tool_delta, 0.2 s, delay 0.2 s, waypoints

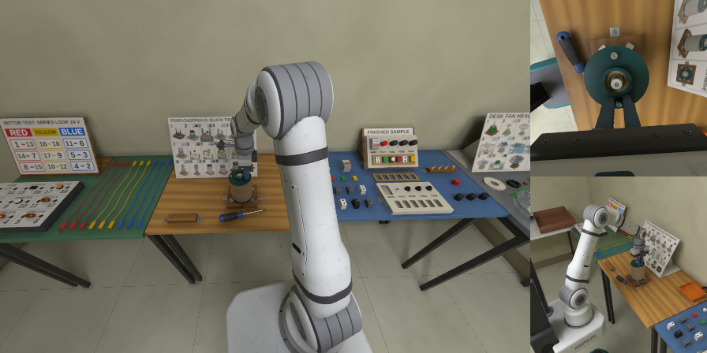R -75 554 565, 0 100 -1, -3 1 100, 13. Base. Camera 710, 0 71 71, 100 0 0

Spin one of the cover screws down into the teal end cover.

R482502499499500499500 B500500500
